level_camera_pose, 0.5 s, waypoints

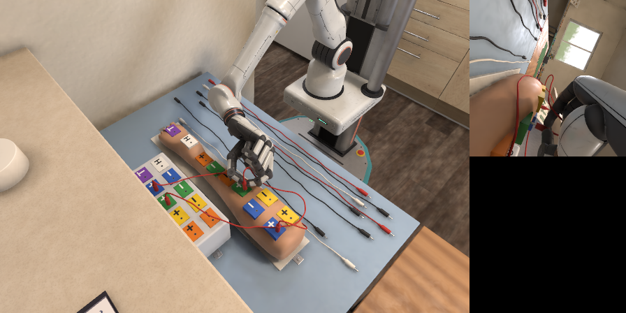R 5 717 464, -28 25 -93, 95 -9 -31, 0, tips 22 50 156, 26 75 159, 10 64 88, -15 62 79, -32 59 72. Base. Camera 860, -3 79 62, 100 3 0
R501679366472525407595491469000t500500500i500500500m500500500r500500500l500500500 B500500500

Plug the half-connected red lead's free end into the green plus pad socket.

R501680366472525407595491469000t505520490i505481487m500500499l500500501
